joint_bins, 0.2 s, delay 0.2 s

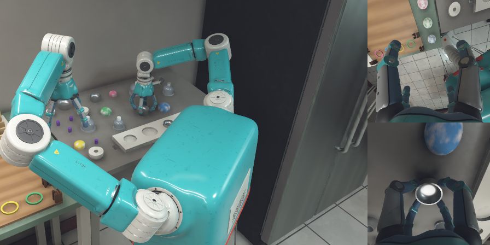R joints 88 92 -96 104 -79 71 101, 426 -463 24, 0 -1 -100, -27 96 0, 51, tips 0 -32 123, 32 0 123, 0 33 124, -33 0 124. L joints 117 42 -67 85 -62 107 -15, 412 75 301, 0 0 -100, 0 -100 0, 126, tips 0 73 123, 73 0 123, 0 -73 123, -73 0 123. Torso joints 360. Base. Camera -249 913 1023, 27 -78 -57, -91 -39 10

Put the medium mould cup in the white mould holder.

130 129 129 128 129 131 128 68 128 136 126 117 128 125 128 117 125 139 128 125 128 128 128 128 128 128 128 255 128 128 128 128 128 128 128 128 128 128 128 128 128 128 128 128
